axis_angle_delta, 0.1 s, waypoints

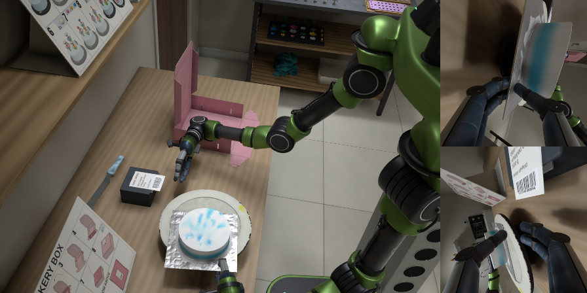R 631 -212 116, 24 85 -47, -13 -45 -88, 21, tips 0 -19 145, 12 19 147, -12 18 147. L 471 135 94, 16 -87 -47, 9 -46 88, 0, tips 0 8 145, 12 -7 146, -12 -7 147. Base. Camera 523 825 1221, -2 -74 -68, -100 -2 5

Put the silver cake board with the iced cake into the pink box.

right position: -0.1 -0.1 -0.1; thumb: 0.0 0.0 0.0; index: 0.0 0.0 0.0; middle: 0.0 0.0 0.0
left position: 0.0 0.1 0.5; rotation: 0.72 0.36 -0.59 0.2; gripper: 0.0; thumb: 0.0 -2.1 -1.2; index: 0.0 1.5 -0.8; middle: 0.0 1.8 -0.9
base: 0.0 0.0 0.0
